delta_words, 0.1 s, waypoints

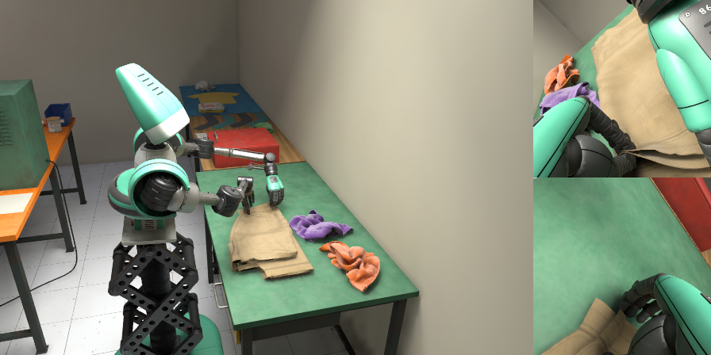R -85 1023 1774, 20 98 0, -23 4 97, 51, tips 15 14 124, 21 79 125, 4 80 125, -13 80 122, -28 82 109. L 37 991 1773, 3 99 -11, -24 11 96, 0, tips 15 -37 124, 22 -50 126, 8 -50 126, -13 -47 122, -27 -49 109. Base. Camera 1841, 0 43 90, 100 -1 0

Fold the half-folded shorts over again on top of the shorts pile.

R right 1 down 4 near 1 tipaway 0 close 20t500505500i501496500m500497500r500496500l500495500 L right 0 open 1t504464481i497522489m497512493r500500500l500500500 B500500500
